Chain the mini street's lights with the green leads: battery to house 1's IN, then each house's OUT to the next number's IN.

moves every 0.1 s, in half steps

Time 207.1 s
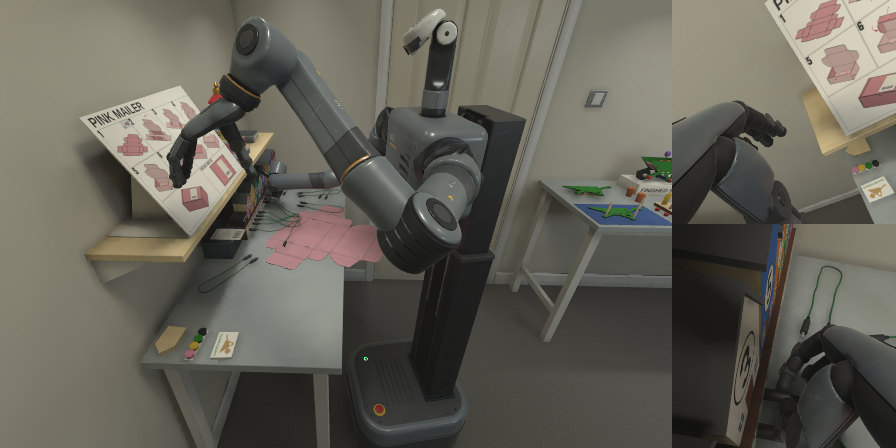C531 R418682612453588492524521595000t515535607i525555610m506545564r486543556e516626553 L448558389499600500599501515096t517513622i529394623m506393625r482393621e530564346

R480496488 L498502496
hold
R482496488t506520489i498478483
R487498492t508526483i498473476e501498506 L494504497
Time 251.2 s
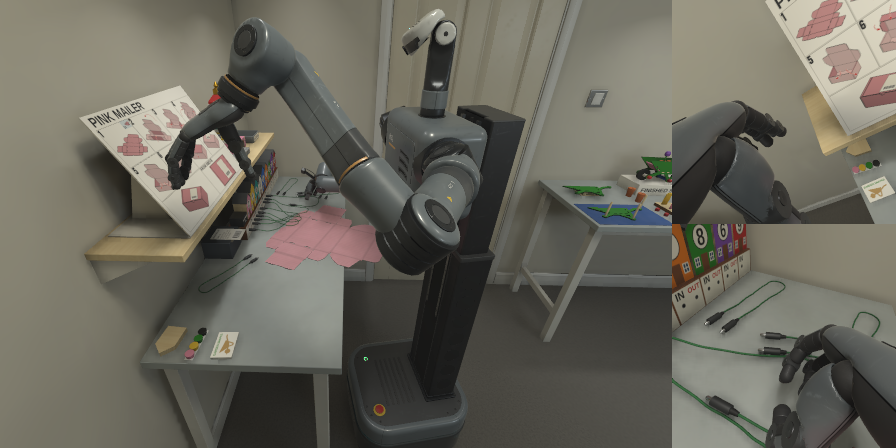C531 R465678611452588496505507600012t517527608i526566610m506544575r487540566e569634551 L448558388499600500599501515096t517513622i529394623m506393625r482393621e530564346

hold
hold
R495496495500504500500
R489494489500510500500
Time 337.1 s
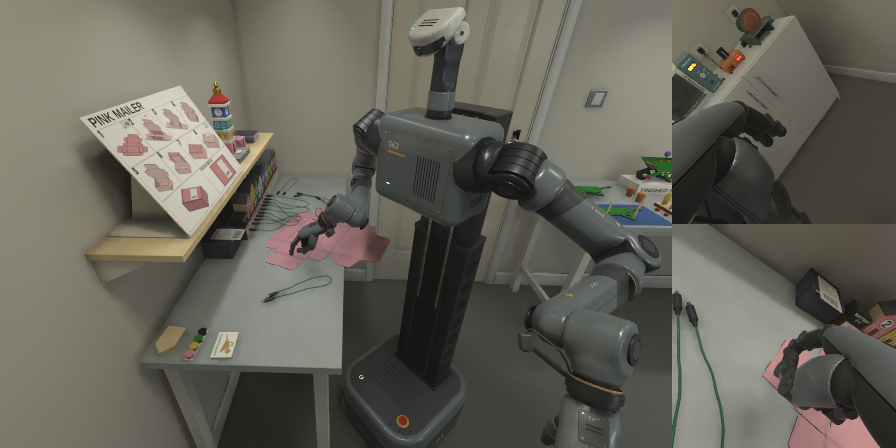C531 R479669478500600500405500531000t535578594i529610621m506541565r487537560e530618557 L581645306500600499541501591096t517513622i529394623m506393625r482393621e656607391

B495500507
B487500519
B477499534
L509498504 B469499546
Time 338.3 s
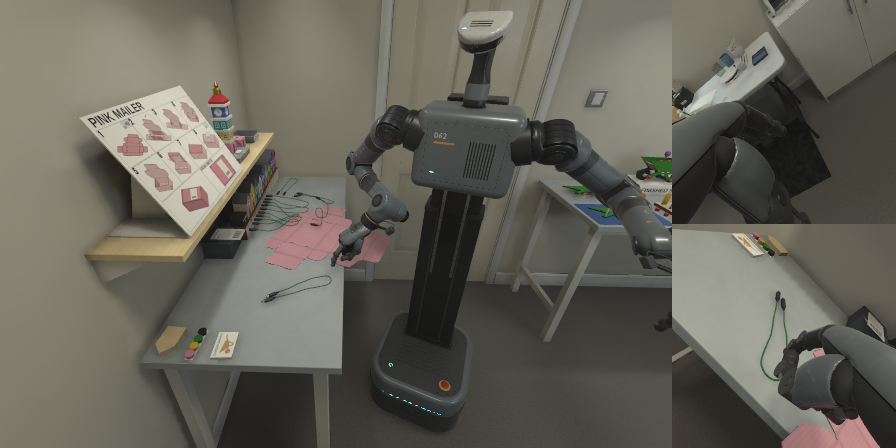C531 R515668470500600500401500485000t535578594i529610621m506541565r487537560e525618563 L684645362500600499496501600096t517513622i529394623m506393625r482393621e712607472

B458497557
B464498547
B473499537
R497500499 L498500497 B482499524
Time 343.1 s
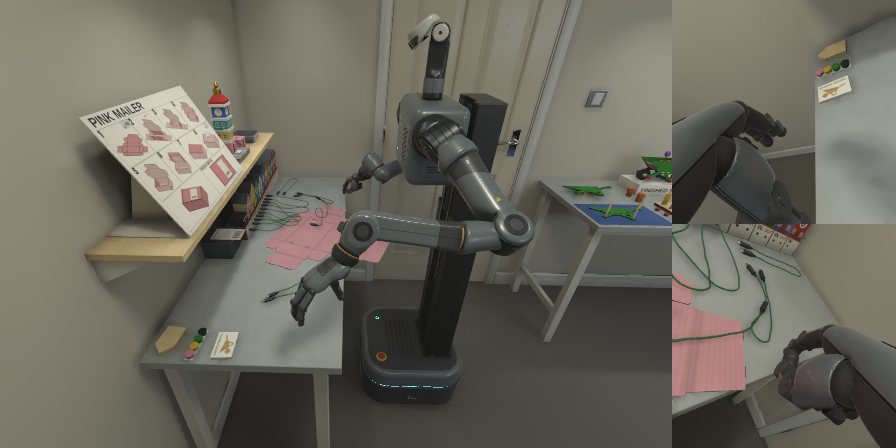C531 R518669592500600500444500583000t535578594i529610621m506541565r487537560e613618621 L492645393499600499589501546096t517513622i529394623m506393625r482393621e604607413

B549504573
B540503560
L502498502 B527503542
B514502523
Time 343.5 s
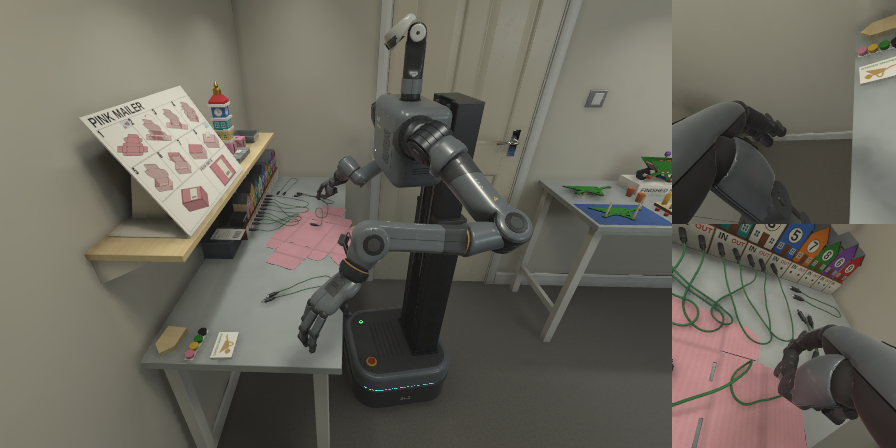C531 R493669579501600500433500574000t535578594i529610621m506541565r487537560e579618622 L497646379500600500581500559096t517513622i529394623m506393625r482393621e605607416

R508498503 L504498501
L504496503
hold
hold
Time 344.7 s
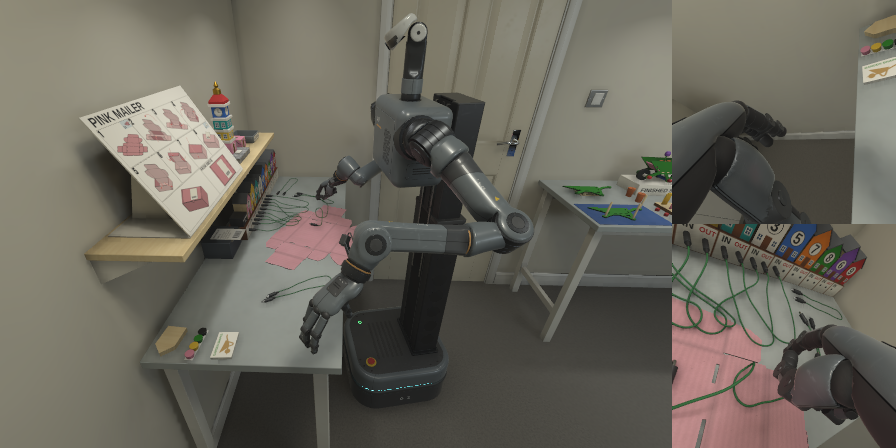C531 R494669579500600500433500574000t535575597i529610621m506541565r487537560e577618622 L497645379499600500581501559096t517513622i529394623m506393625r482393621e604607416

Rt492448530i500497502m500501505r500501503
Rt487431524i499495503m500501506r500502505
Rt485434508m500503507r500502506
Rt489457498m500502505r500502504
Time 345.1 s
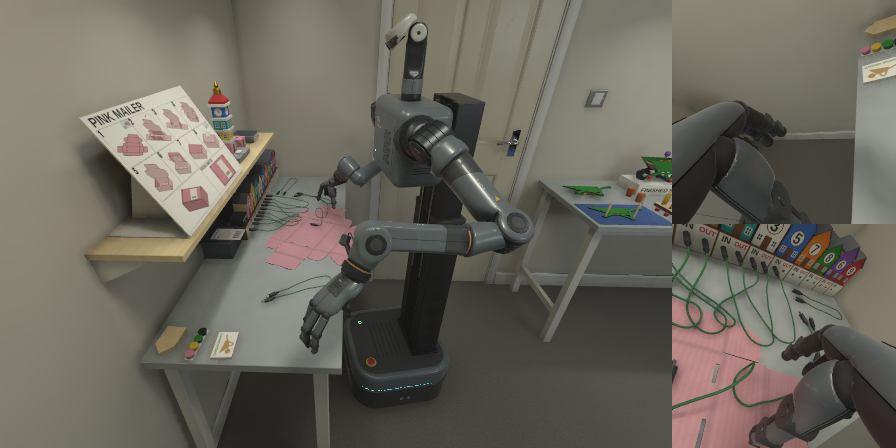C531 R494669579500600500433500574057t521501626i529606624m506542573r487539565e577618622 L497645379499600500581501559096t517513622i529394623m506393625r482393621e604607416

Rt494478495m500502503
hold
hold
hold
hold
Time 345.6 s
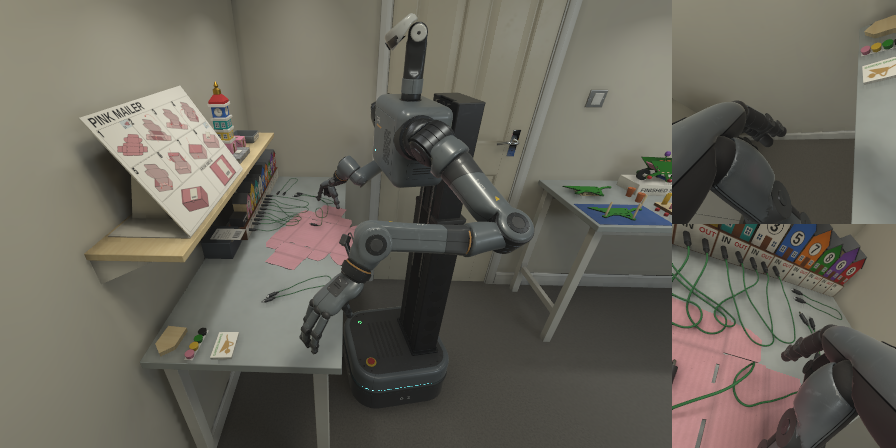C531 R494669579500600500432500574071t517487622i529605624m506544575r487540566e577618622 L497645379499600500581501559096t517513622i529394623m506393625r482393621e604607416

R495500511498504502500t500505502i500498501
R489502524497510504500t499508502i499493501
R481504541493518507500t500513502i499489501
R475506556489526509500t500514498i499490500
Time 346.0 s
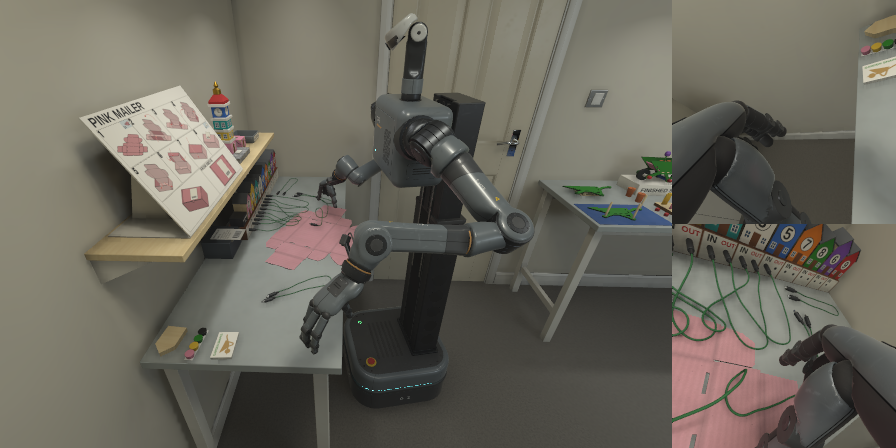C531 R492669584497600497438500578058t517495624i528597626m506544575r487540566e579617622 L497645379499600500581501559096t517513622i529394623m506393625r482393621e604607416

R470508566489530511500t500511495i499493499
R469508571490532513500t500510489i499492493e514494496
R469508571490532515500t500511486i499489487
R468506569492532515500t500511489i499489485
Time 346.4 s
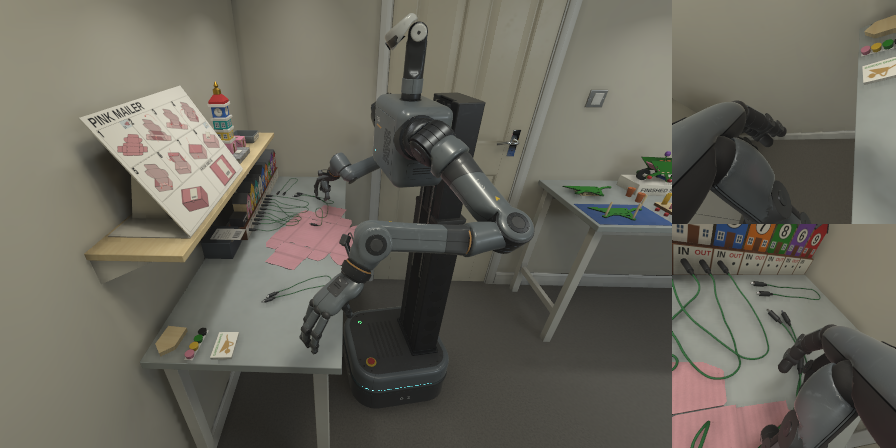C531 R485671598486599490457503590035t517512614i527583619m506544575r487540566e582616621 L497645379499600500581501559096t517513622i529394623m506393625r482393621e604607416

R469508571494532515500t500510494i499490490
R468508569494532517500t500509498i499490496e500512488
R468508567494532517500t500505499i499491499e495514489
R468508567494532517500e490518485
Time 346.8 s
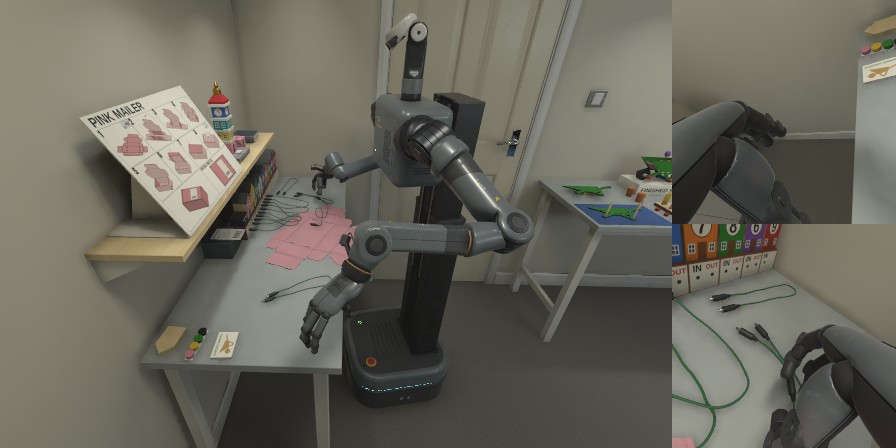C531 R478672613473596490480505598018t517523608i526570609m506544575r487540566e583619618 L497645379499600500581501559096t517513622i529394623m506393625r482393621e604607416

R468508569496532519500i500496500e488522483
R470508566498532518500e484524484
R470508564498532516500t500502500e478524485
R471510560498530516500e474522485
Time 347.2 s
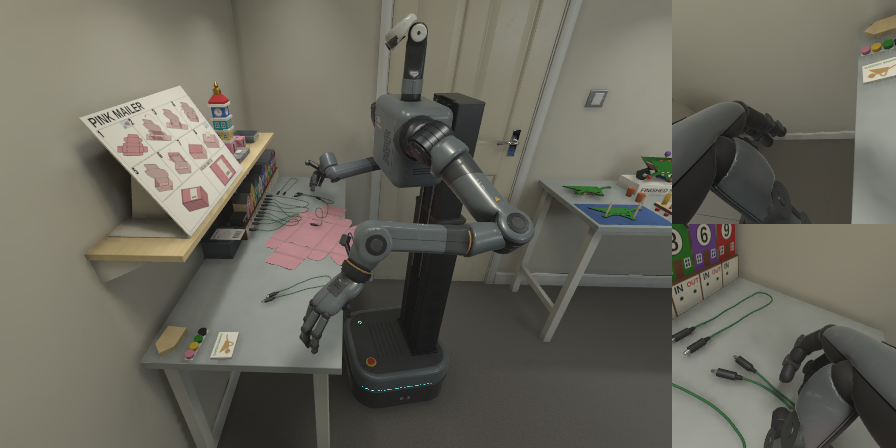C531 R470674628459591495503506600015t517524607i526566609m506544575r487540566e579623615 L497645379499600500581501559096t517513622i529394623m506393625r482393621e604607416

R476516547500524514500t500504499i499495498m500500499r500500499
R484520532501516510500t500501500i500499500m500500501r500500501
R490518519502510504500t500503500i500497499m500500499r500501500
R497512506t500500501i500502501m500500501r500500501
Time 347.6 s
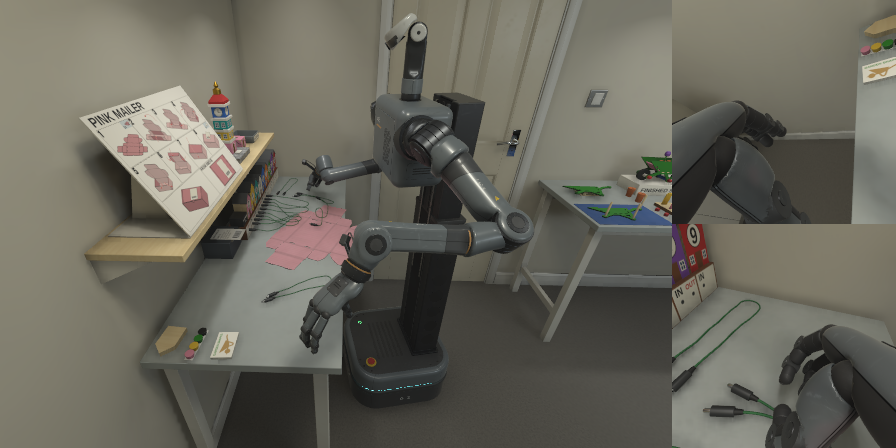C531 R466678636452588501516507598011t517527607i525564608m506544575r487540567e575627612 L497645379499600499581501559096t517513622i529394623m506393625r482393621e604607416

R500508500
hold
hold
hold
R494506503t500501500
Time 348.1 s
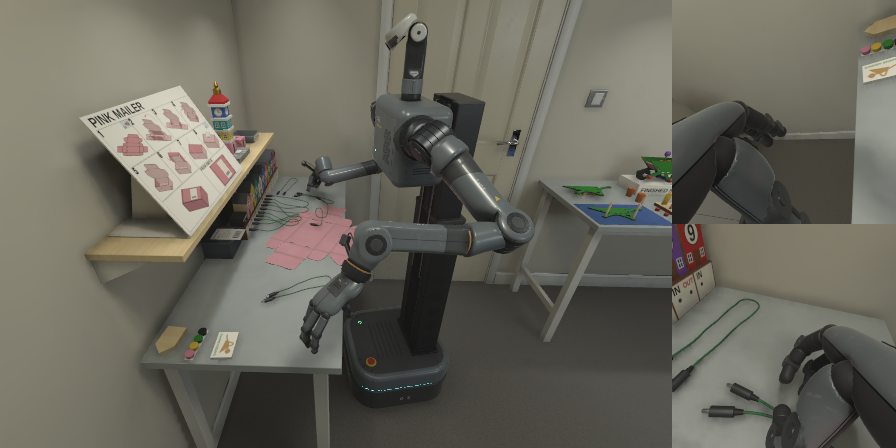C531 R466679636452588502516507598011t517527608i526565609m506544575r487540567e574627612 L497645379499600500581501559096t517513622i529394623m506393625r482393621e604607416

R485512506500502502500
R473520509498504502500t500503499i500497499m500500499r500500499
R467528512498504500500t500502500i500498500m500500499
R469530510500504500500t500503499i500497499
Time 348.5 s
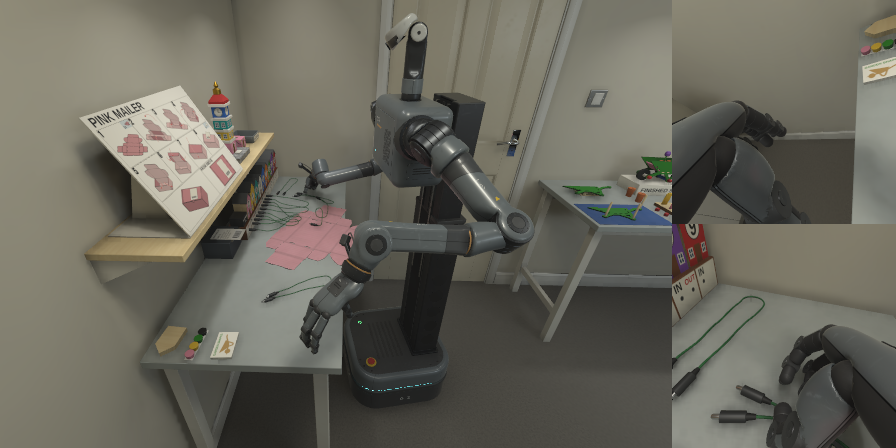C531 R461683638452588502518508598008t517529607i525563609m506544575r487540566e569630611 L497645379499600500581501559096t517513622i529394623m506393625r482393621e604607416

R477528507t500500501i500500501m500500501
R488524503t500499500i500501500m500500501r500500501e484504502
R498520502t500499500e494500503
R500514500e498500500
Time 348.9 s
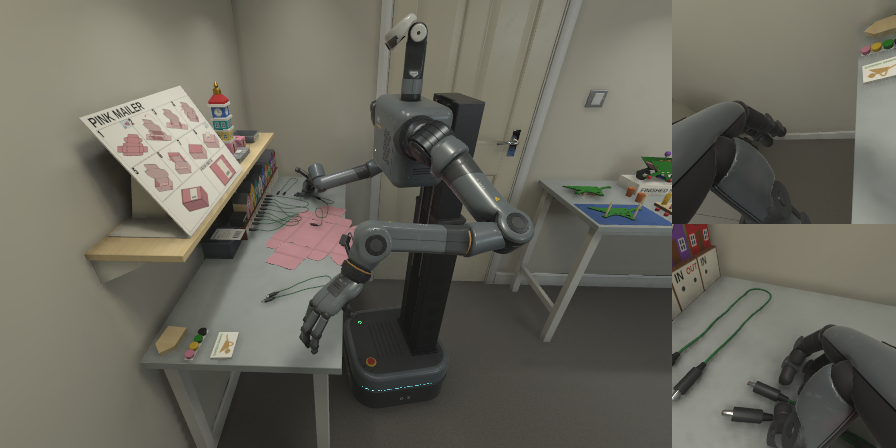C531 R458688639452588503519507598008t518529607i525564609m506544575r487540567e565631611 L497645379499600500581501559096t517513622i529394623m506393625r482393621e604607416

R500510500
R500510502
hold
Rt499499502
R500508502t498499502
hold
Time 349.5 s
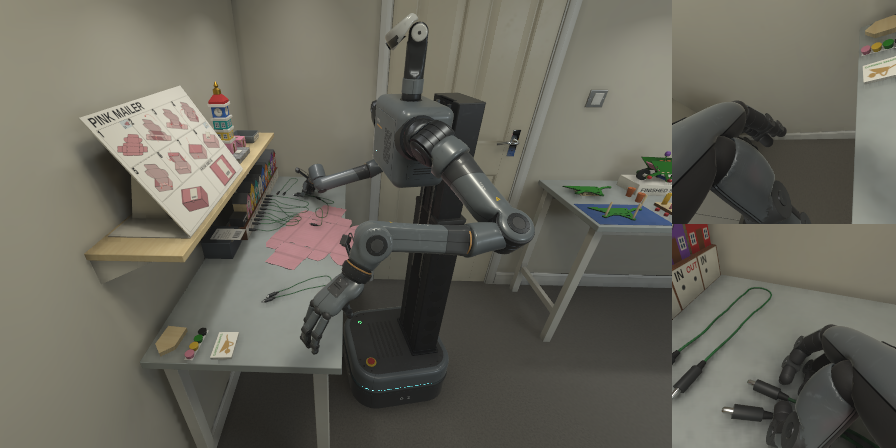C531 R458689639451587503519508598008t518529607i526564609m506544575r487540567e565631611 L497645379499600500581501559096t517513622i529394623m506393625r482393621e604607416

R500502502t498499502
R498498500
R494498503t498499502
R488500503
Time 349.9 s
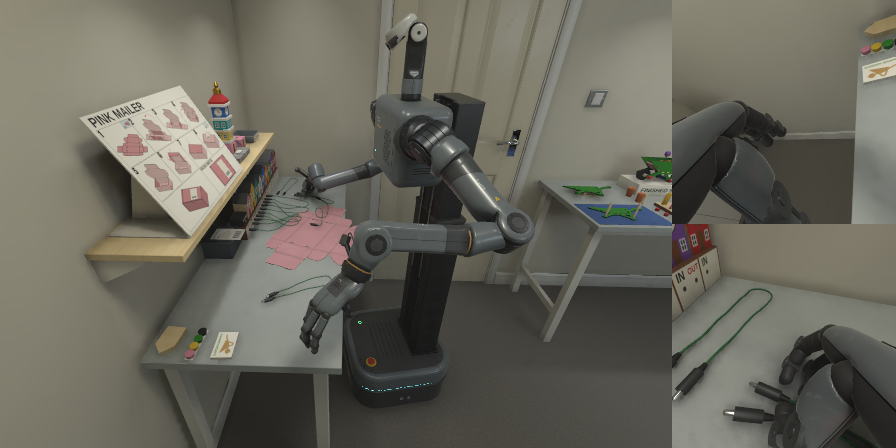C531 R457688639452588503519508598008t516529608i526564609m506544575r487540567e565631611 L497645379499600500581501559096t517513622i529394623m506393625r482393621e604607416

R490504503
R496508501t500499501
R500510500
hold
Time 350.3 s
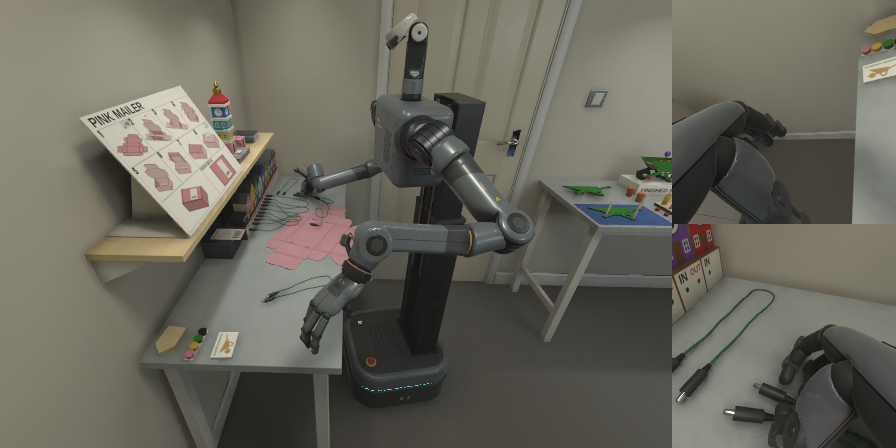C531 R456688639451587503519507598008t516529608i526564609m506544575r487540567e563631611 L497645379499600500581501559096t517513622i529394623m506393625r482393621e604607416

Rt501498501
Rt501504500i500495500
hold
Ri499495500
Rt500498500i500495500
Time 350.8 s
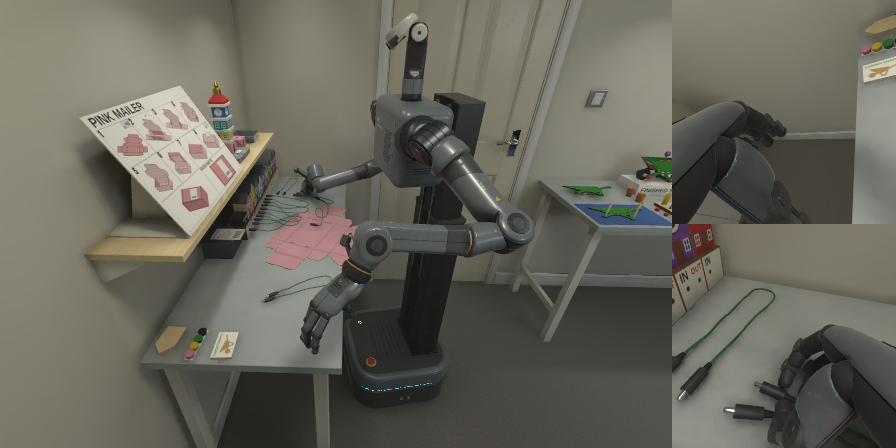C531 R456688639451587503519508598003t518532607i525559609m506544575r487540567e563631611 L497645379499600500581501559096t517513622i529394623m506393625r482393621e604607416

Ri500495500
Ri500495500
Ri499495500
Rt500501500i500499499m500500499r500500499
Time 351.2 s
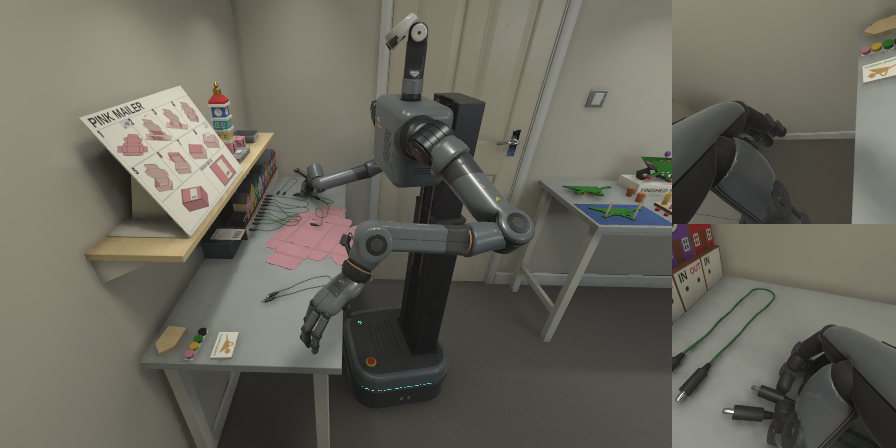C531 R456688639451587503519508598002t518530607i525554609m506544575r487540567e563631611 L497645379499600500581501559096t517513622i529394623m506393625r482393621e604607416

Rt500504500i500497498m500500497r500500497
Rt500505500
R500502502m500500497r500500497
R500500502i500496498m500500497r500500497
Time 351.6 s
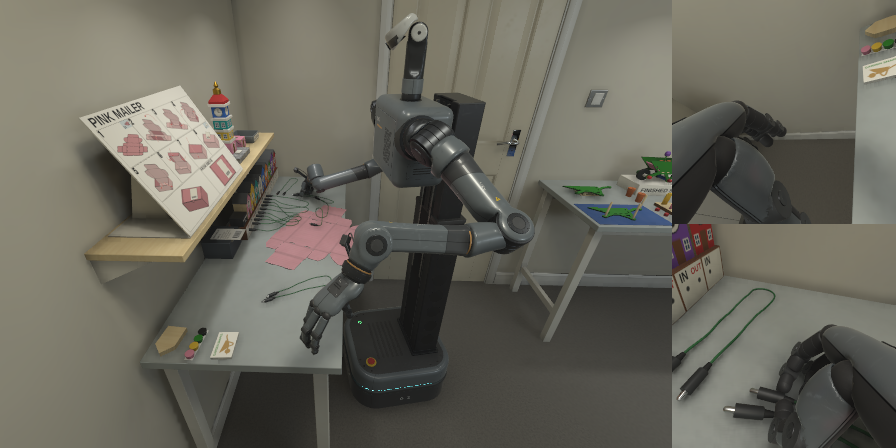C531 R456688639452587503519507598001t518531607i525554609m506544572r487540564e563631611 L497645379499600500581501559096t517513622i529394623m506393625r482393621e604607416

R500496502t500504499m500500497r500500497
R500488502m500500497r500500497
R500482502m500500497r500500497
R500480500
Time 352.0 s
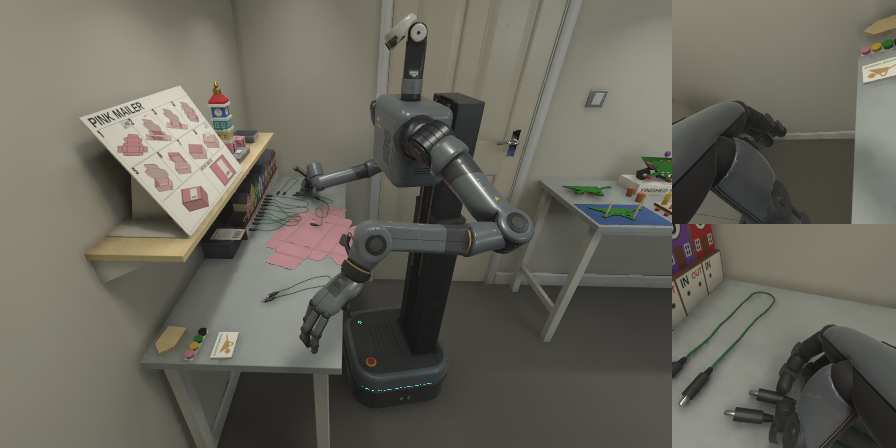C531 R456686640452588503519507598001t517532607i525553609m506544568r487540560e564631611 L497645379499600499581501559096t517513622i529394623m506393625r482393621e604607416

R500486500t501505499m500500497r500501498
R500494500
hold
hold
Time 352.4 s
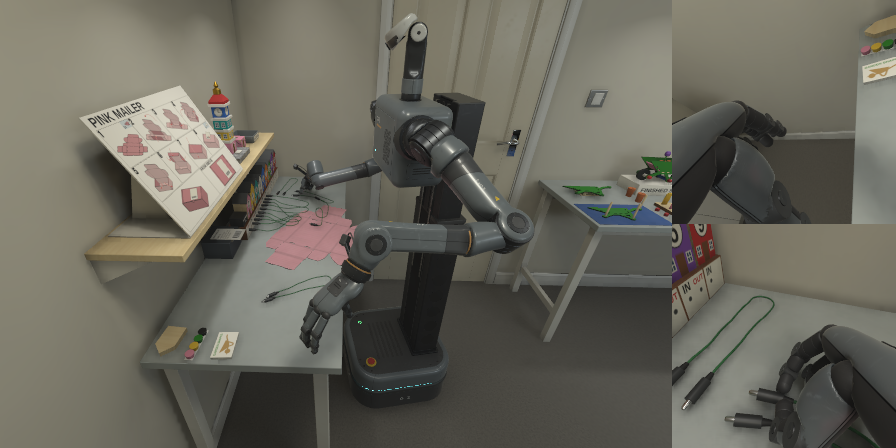C531 R456684640452588503519507598000t517532608i525554609m506544565r487541558e564631611 L497645379499600500581501559096t517513622i529394623m506393625r482393621e604607416

hold
R502494500t501507497i499493496r500501500
R500490500t501511495i499489493m500501500
R500488500t502511495m500501499r500501499
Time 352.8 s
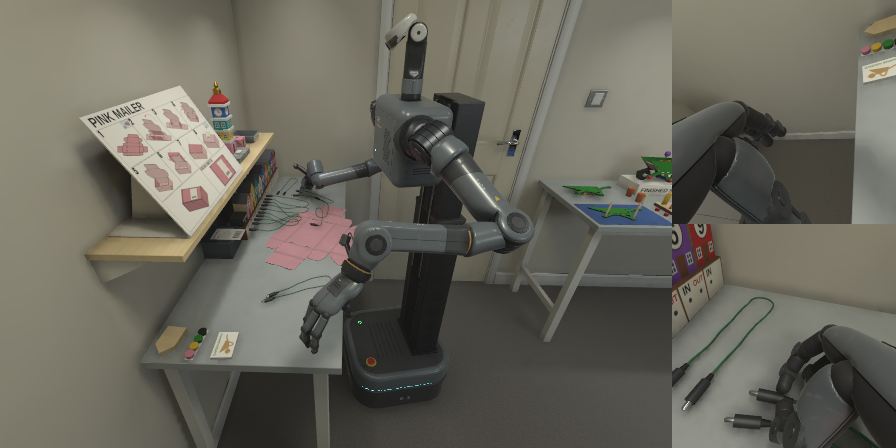C531 R456683639452588503519507598000t517532608i525554609m506544565r487542558e564631611 L497645379499600500581501559096t517513622i529394623m506393625r482393621e604607416

R498488500t502512495i499488493e501496508
Rm500500499
Rm500500499r500500499
hold
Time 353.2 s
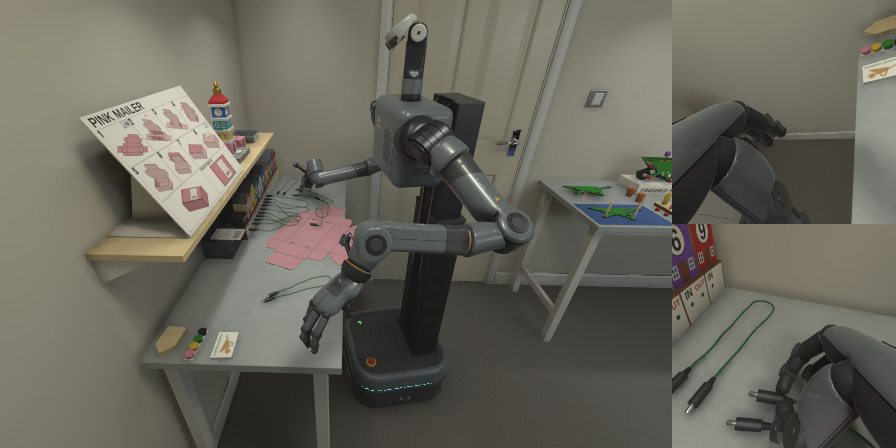C531 R456682639452588503519507598001t517532608i524553610m506545564r486542557e564630612 L497645379499600500581501559096t517513622i529394623m506393625r482393621e604607416

hold
R499494504
R493486511
R483482528500502498500
R472482546499502496500
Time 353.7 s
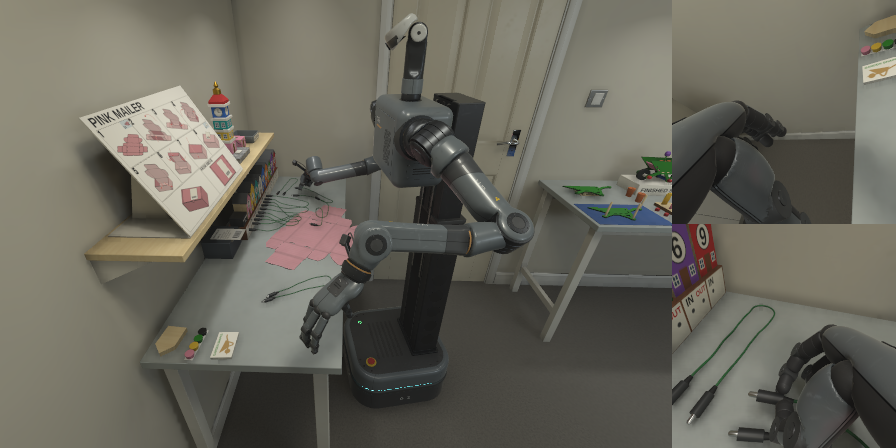C531 R455679642452588503520507598001t517532608i524553610m506545564r486542557e562630613 L497645379499600500581501559096t517513622i529394623m506393625r482393621e604607416

R460488564499502494500e451492524
R451492577499502494500e439488528
R446492585499504494500e433484527
R448494583499504494500e430484523
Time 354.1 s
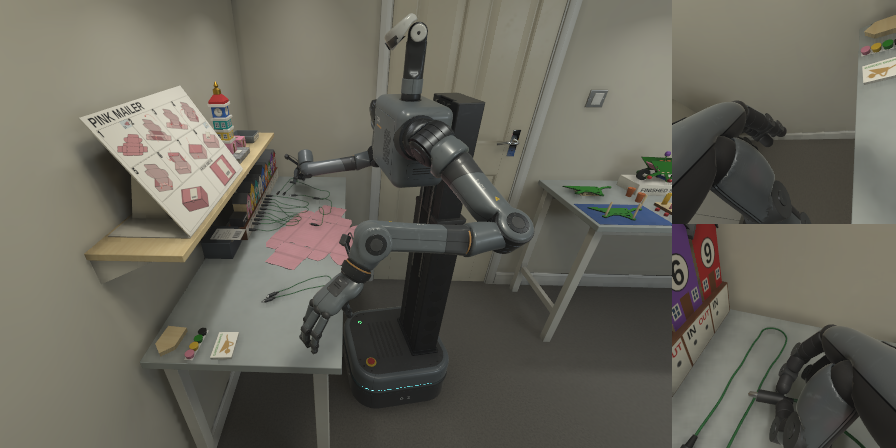C531 R445678658456590503522507597001t517532608i524553610m506545564r486542557e550628619 L497645379499600499581501559096t517513622i529394623m506393625r482393621e604607416

R451496573499502496500e434484517
R455500558499502496500e439484510
R461506539
R468514520
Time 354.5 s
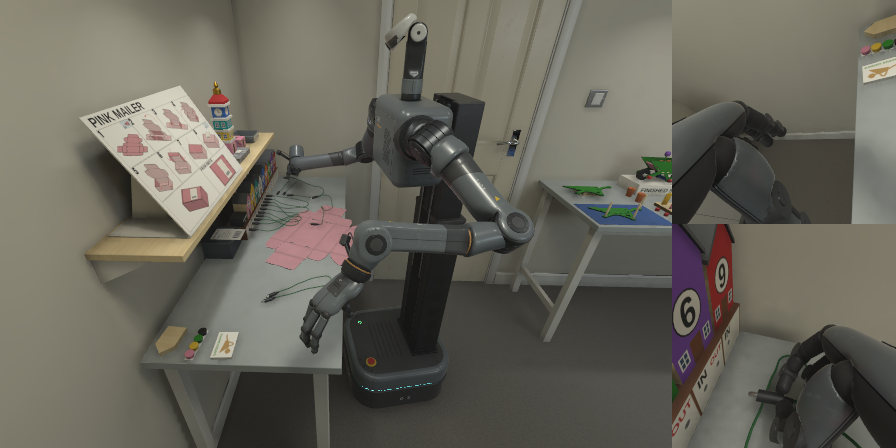C531 R435678671459591503524507597001t517532608i524553610m506545564r486542557e536625621 L497645379499600499581501559096t517513622i529394623m506393625r482393621e604607416

R479514507500500500500
R486510502
hold
hold
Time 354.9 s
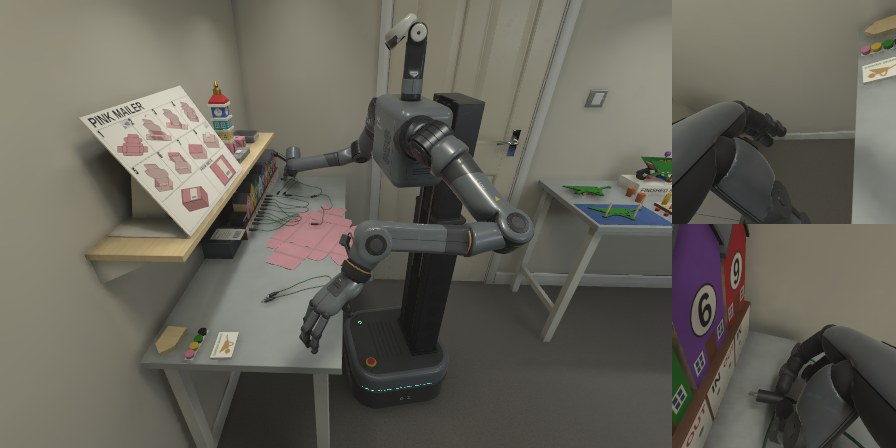C531 R432680672459591503524507597001t517532608i524553610m506545564r486542557e532624621 L497645379499600500581501559096t517513622i529394623m506393625r482393621e604607416

hold
R500500500
hold
R498500498
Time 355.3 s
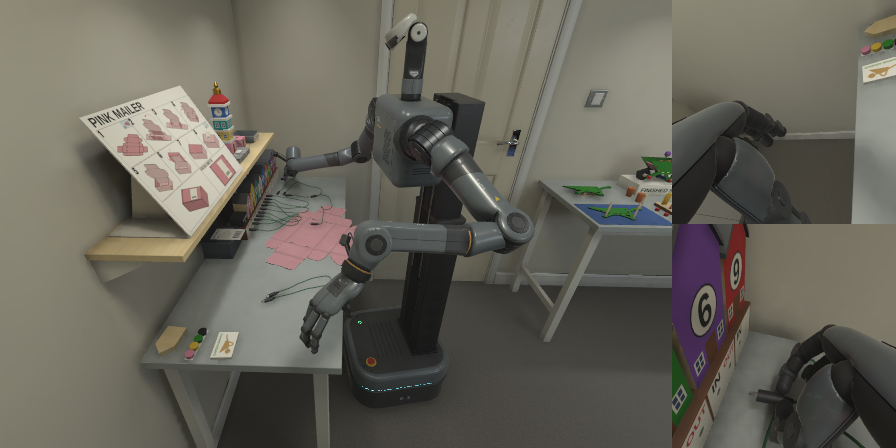C531 R432680672459591503524507597001t517532608i524553610m506545564r486542557e532624621 L497645379499600500581501559096t517513622i529394623m506393625r482393621e604607416

R492502499
R484504500
R478506499
R474506499
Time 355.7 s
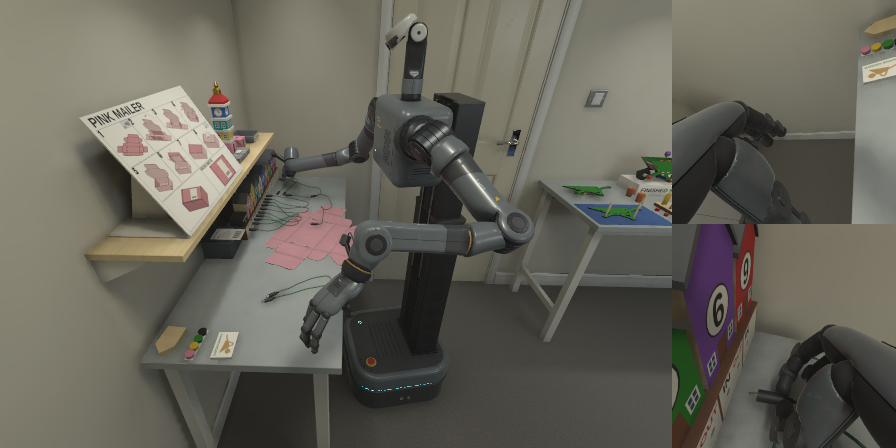C531 R429681672459591503524507597001t517532608i524553610m506545564r486542557e528624620 L497645379499600499581501559096t517513622i529394623m506393625r482393621e604607416

R478504499
R482502500
R486500500
R490500501500500502500
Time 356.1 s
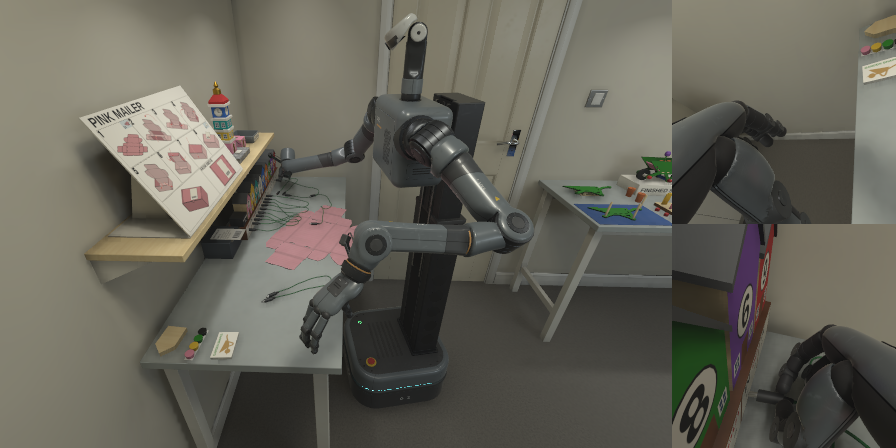C531 R424682672459591503524507597001t517532608i524553610m506545564r486542557e523623618 L497645379499600499581501559096t517513622i529394623m506393625r482393621e604607416

R492500501
R494500501
hold
hold
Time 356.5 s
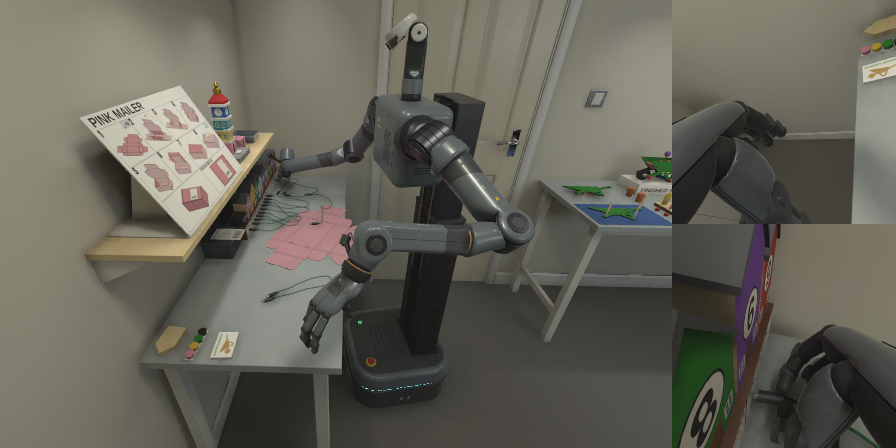C531 R424682672458591503524507597000t516532608i524553610m506545564r486542557e523623618 L497645379499600500581501559096t517513622i529394623m506393625r482393621e604607416

hold
hold
hold
R494500497502500502500t504514493i499486490
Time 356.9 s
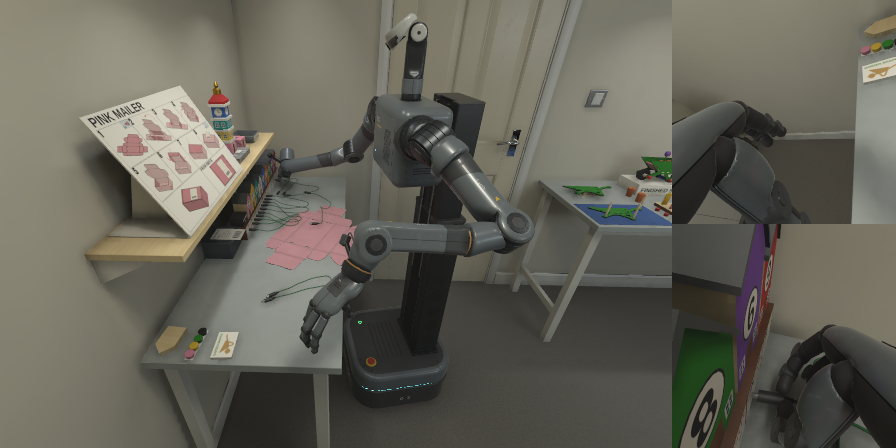C531 R424682672458591503524507597000t516532608i524553610m506545564r486542557e523623618 L497645379499600500581501559096t517513622i529394623m506393625r482393621e604607416

R489500493502502504500t505519491i499483487
R485500492501502506500t506519490i499482486
R485500490501500506500t506520490i499481486
R483498490501498506500
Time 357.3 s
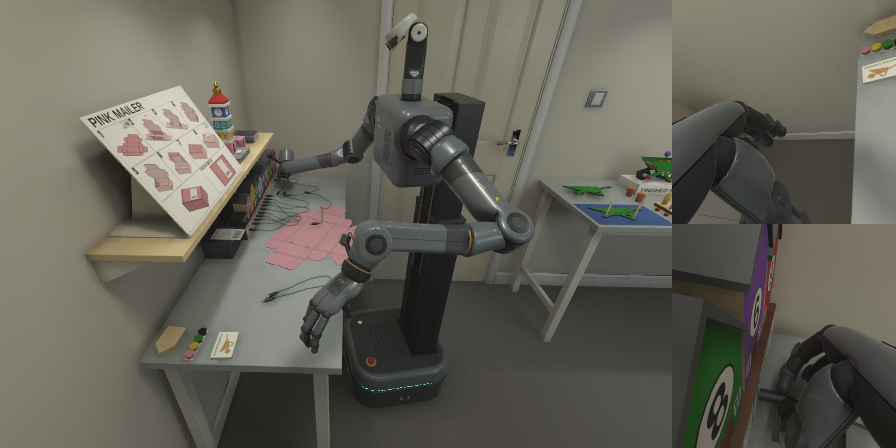C531 R422682672456590505525507597000t515533608i524553610m506545564r486542557e522624617 L497645379499600499581501559096t517513622i529394623m506393625r482393621e604607416

R480496488501498506500
R478496487 L500502498
R474496487501498504500
L499502496
